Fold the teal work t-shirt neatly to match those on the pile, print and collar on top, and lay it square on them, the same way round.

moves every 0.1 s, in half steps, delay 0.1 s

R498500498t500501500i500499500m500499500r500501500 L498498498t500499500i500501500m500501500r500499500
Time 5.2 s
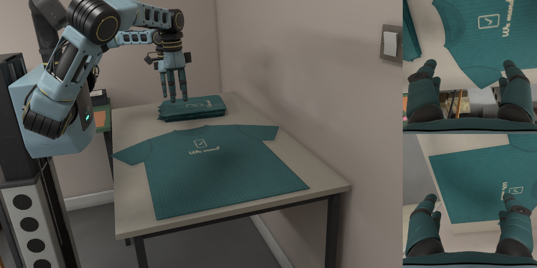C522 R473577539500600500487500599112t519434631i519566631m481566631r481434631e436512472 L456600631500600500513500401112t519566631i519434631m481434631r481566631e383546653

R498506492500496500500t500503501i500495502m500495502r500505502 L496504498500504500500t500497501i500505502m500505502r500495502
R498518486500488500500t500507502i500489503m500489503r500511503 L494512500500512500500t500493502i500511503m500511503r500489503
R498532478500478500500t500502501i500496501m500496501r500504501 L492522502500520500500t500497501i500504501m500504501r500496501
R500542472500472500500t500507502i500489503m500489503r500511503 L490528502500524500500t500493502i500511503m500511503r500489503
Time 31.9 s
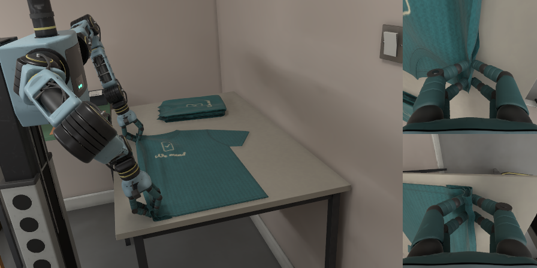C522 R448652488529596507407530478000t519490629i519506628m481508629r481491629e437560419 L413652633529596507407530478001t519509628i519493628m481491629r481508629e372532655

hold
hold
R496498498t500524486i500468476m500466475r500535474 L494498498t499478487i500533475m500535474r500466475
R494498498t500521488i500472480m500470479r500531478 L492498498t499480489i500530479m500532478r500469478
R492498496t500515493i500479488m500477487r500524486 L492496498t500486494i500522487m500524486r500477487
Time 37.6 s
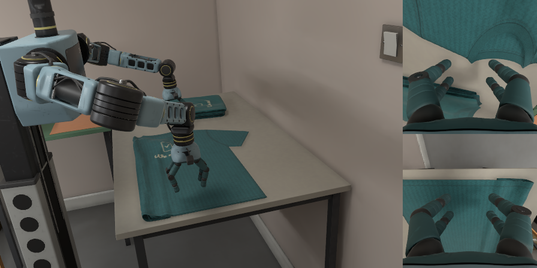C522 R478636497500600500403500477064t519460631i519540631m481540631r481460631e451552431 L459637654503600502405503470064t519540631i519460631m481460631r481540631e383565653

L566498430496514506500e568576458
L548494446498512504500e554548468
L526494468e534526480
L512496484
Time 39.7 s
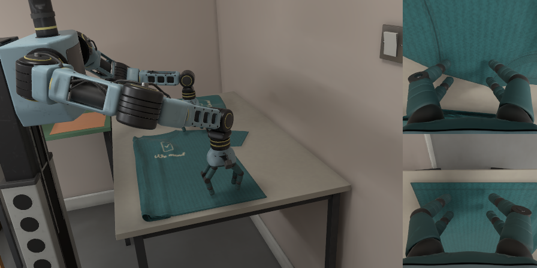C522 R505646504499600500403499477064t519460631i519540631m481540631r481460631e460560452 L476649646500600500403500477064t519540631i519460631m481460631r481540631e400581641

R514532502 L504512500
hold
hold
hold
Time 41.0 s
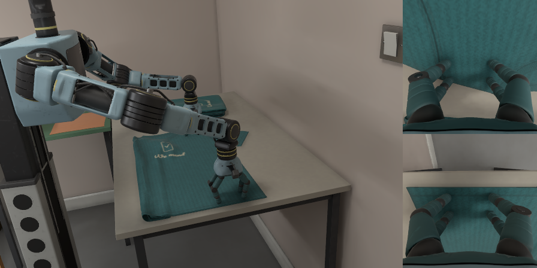C522 R508654504500600500403500477064t519460631i519540631m481540631r481460631e460564456 L477654646500600500403500477064t519540631i519460631m481460631r481540631e402583639

R498504500
Lt500501500
Rt500499500 Lr500501500
hold
Rt500501500i500499500m500499500r500501500 Lt499500500i500501500m500501500r500499500
R496504498t500505500i500493500m500493500r500507500 Lt500495500i500507500m500507500r500493500
Rt500510499i500485499m500485499r500515499 L496502498t500490499i500515499m500514499r500485499
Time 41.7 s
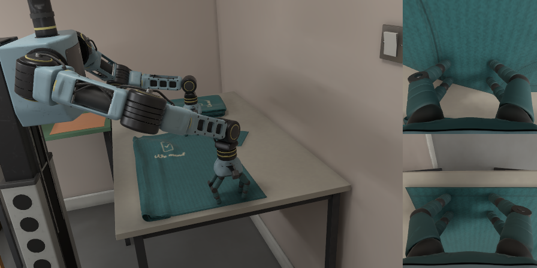C522 R508654504500600500403500477064t519460631i519540631m481540631r481460631e460564456 L477654646500600500403500477064t518540631i519460631m481460631r481540631e402583639

R494504498t500517498i500474496m500474496r500526496 Lt500483498i500525496m500525496r500475496
R494504498t500519497i500472494m500472494r500527494 L494502498t500481496i500527493m500527493r500472493
Rt500513498i500482496m500482496r500517496 L494502498t500487498i500518496m500518496r500482496
R494502498t500507499i500493498m500492498r500508498 Lt500493499i500508498m500508498r500492498
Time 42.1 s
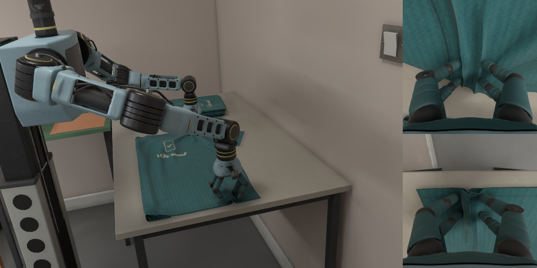C522 R508655504500600500403500477016t519481628i519513627m481513627r481486627e459564456 L476655645500600500403500477017t519520628i519487626m481486627r481513627e402583639

R492500496t500498501i500504502m500503502r500497502 L492498498t500501501i500497502m500497502r500503502
Rt500493502i500511503m500511503r500490503 Lt500507502i500488504m500489503r500511503
R492500496t500486503i500519504m500519504r500481504 L492500498t500513503i500481505m500482504r500519504
Rt500491502i500514503m500514503r500486503 L494500498t500509502i500486503m500487503r500515503
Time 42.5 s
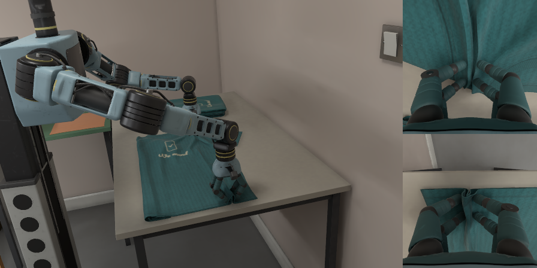C522 R507654504501600500403501477023t519478629i519518629m481518629r481482629e459564455 L476654645500600500403500477024t519522629i519482629m481481629r481518628e401583640

R494502498t500491501i500514502m500514502r500486502 Lt500509502i500488502m500490502r500514503
R494504498t500496501 L496502498t500504501i500493501m500496501r500508501
R494504498t500497501i500507501m500507501r500494501 L494502498t500503501i500495501m500497501r500505501
R494504496i500503501m500503501r500498501 Lt500501500i500498500m500499500r500502500
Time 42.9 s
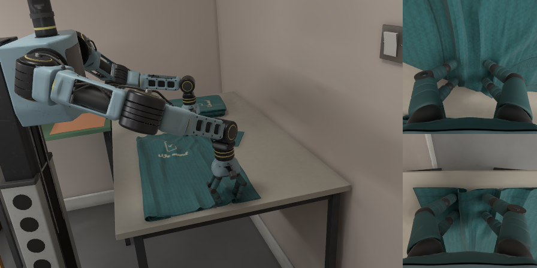C522 R506654504500600500403500477046t519469631i519531631m481531631r481468631e459564454 L475654645500600500403500477045t519531631i519470631m481470631r481532631e400583640

R494504496t500510498i500484497m500484497r500516497 L494504498t500492498i500512497m500512497r500487497
R494504496t500522493i500466489m500466489r500534489 L494504498t500482495i500527492m500527492r500472492
R492504498t500532486i500453476m500453476r500547476 L494504496t500472490i500541482m500540481r500459482
Rt500526489i500464480m500464480r500536480 L494502496t500473489i500538480m500537479r500462480
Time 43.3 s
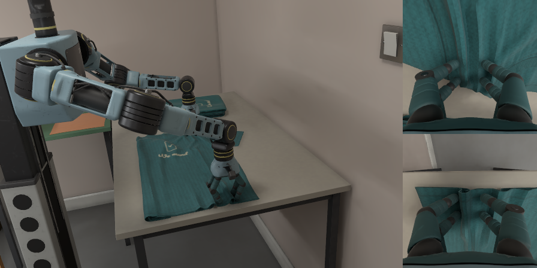C522 R506654504500600500403500477012t519483627i519512626m481512626r481488627e459564454 L474654645500600500403500477018t519519628i519485627m481485628r481516628e399583640

R492500498t500513497i500484493m500480491r500520490 L492498498t500485495i500520491m500520491r500480491
Rt500509499i500488496m500485494r500516494 L492496498t500490498i500512496m500516494r500484494
R494500496t500504500i500494499m500491497r500510497 L492498498t500495500i500506499m500509498r500491498
R494500496t500497502i500505503m500503502r500498502 Lt500503502i500495503m500497502r500502502
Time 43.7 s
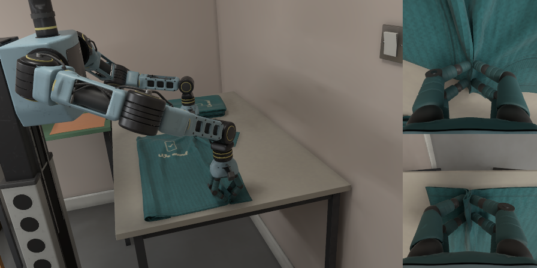C522 R505654504500600500403500477001t519488628i519506626m481508627r481491627e459564453 L473654645500600500403500477001t519511628i519494626m481492627r481509627e398583641

R494500498t500491503i500514505m500512504r500489504 L494500498t500509503i500486505m500488504r500511504
R494500498t500492503m500512504 L494500498t500508503i500486505m500488504
R494502498t500493503i500513504m500510504r500489504 L494500498t500507502i500487504m500488503r500511503
R494502496i500504502m500504502r500496502 L494502498t500503501i500495502m500496501r500503501
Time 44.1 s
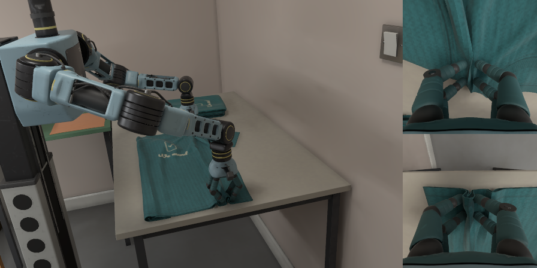C522 R504654503500600500403500477018t519482630i519517630m481517630r481483630e459563453 L473654645500600500403500477018t519518630i519484630m481484630r481517630e398583641

R494504496t500503499i500493498m500494498r500507498 Lt500497499i500505499m500506499r500494499
Rt500510496i500482494m500484494r500517494 L496504498t500490497i500515495m500516495r500484495
R494504498t500518492i500473487m500474487r500527487 L494504496t500481492i500527487m500528487r500472487
R494502498t500521490i500470482m500470483r500530482 Lt500476487i500534478m500535477r500465477
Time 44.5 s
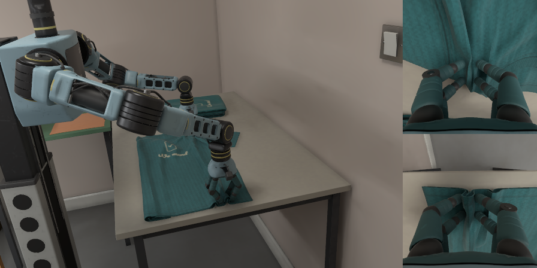C522 R504655503500600500403500477002t519488628i519506627m481509627r481491628e459563452 L472654645500600500403500477001t519511628i519493627m481492628r481509628e397583641

R492500498t500517492i500476485r500526484 L492500498t500482491i500526484m500528482r500472482
R492500498t500518491i500474483m500472482r500528482 L492500498
R492500498t500520490i500473482m500470481r500530480 L492500498t500482491i500527483m500529481r500471481
Rt500522488i500470478m500468477r500533476 Lt500479488i500530478m500532477r500468477
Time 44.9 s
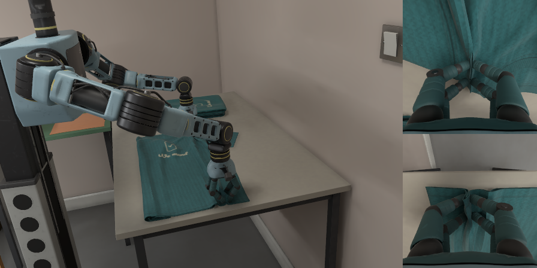C522 R503654503500600500403500477001t519489628i519506627m481508628r481491628e458563451 L471654644500600500403500477001t519511628i519494627m481492628r481508628e397583642

R494500498t500523487i500468476m500466475r500535474 L494500498t500477486i500532475m500534474r500466474
R494500498t500524486i500468475m500466474 L494500498i500533475m500535473r500465473
R494500498r500535473 L492500498
R494500498 Lt500476486
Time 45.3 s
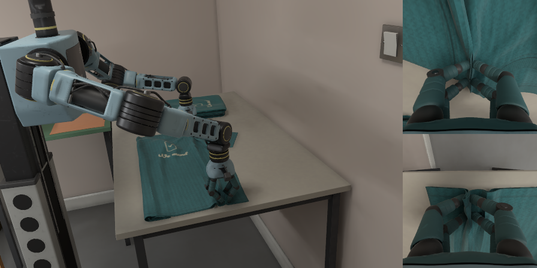C522 R502654503500600500403500477001t519489628i519506627m481508628r481491628e458563451 L471654644500600500403500477000t519511628i519494627m481492628r481508628e396582642

R494500496 L492500498
R494500496
hold
hold
